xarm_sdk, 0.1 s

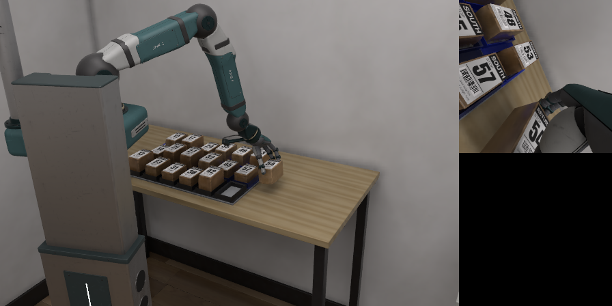R 465 -404 96, -13 -37 -92, 96 -27 -3, 93, tips 13 -9 124, 22 99 125, 4 99 125. Base. Camera -1099 -666 851, 88 23 -40, 24 -97 -3
arm.set_servo_cartesian([465.2, -403.8, 96.3, -177.9, 23.2, 75.4])
arm.set_gripper_position(822)
arm.move_thumb(13.3, -8.7, 123.8)
arm.move_index(22.2, 99.3, 125.0)
arm.move_middle(4.4, 99.1, 125.3)
base.move(0.0, 0.0, 0.0)

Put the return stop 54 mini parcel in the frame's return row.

arm.set_servo_cartesian([440.5, -355.2, 125.1, -177.9, 21.4, 74.9])
arm.set_gripper_position(689)
arm.move_thumb(15.3, 8.3, 126.8)
arm.move_index(22.1, 87.0, 126.8)
arm.move_middle(4.0, 95.2, 125.5)
